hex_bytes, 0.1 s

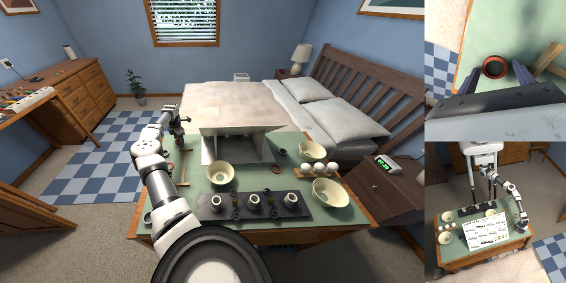R -211 630 644, 1 100 0, 65 0 -76, 73. Base. Head 0 45. Camera 658, 0 71 71, 100 0 0

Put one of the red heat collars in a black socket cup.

800800800800800800B35800800800800800
